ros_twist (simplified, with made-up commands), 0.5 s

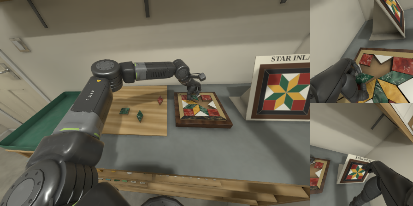R 600 -116 1228, 0 0 -100, 100 0 0, 96, tips 15 -12 123, 21 106 124, 4 106 125, -13 107 122, -28 104 102. L 637 169 889, -11 -15 -98, -96 26 7, 18, tips 17 -23 107, 18 -68 108, 7 -45 62, -10 -42 56, -22 -41 51. Base. Head 36 35. Camera 136 53 1291, 58 48 -66, 58 -81 -8

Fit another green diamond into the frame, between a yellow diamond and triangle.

right_twist: {linear: {x: 0.000, y: 0.000, z: 0.000}, angular: {x: 0.00, y: 0.00, z: 0.00}}
right_gripper: {position: 0.096}
right_thumb: {thumb_x: 0.000, thumb_y: 0.000, thumb_z: 0.000}
right_index: {index_x: 0.000, index_y: 0.000, index_z: 0.000}
right_middle: {middle_x: 0.000, middle_y: 0.000, middle_z: 0.000}
right_ring: {ring_x: 0.000, ring_y: 0.000, ring_z: 0.000}
right_little: {little_x: 0.000, little_y: 0.000, little_z: 0.000}
left_twist: {linear: {x: 0.003, y: -0.002, z: -0.001}, angular: {x: 0.00, y: 0.00, z: 0.00}}
left_gripper: {position: 0.003}
left_thumb: {thumb_x: 0.000, thumb_y: 0.000, thumb_z: 0.000}
left_index: {index_x: 0.000, index_y: 0.000, index_z: 0.000}
left_middle: {middle_x: 0.000, middle_y: 0.000, middle_z: 0.000}
left_ring: {ring_x: 0.000, ring_y: 0.000, ring_z: 0.000}
left_little: {little_x: 0.000, little_y: 0.000, little_z: 0.000}
cmd_vel: {linear: {x: 0.000, y: 0.000}, angular: {z: 0.000}}
head: {pan: 0.00, tilt: 0.00}
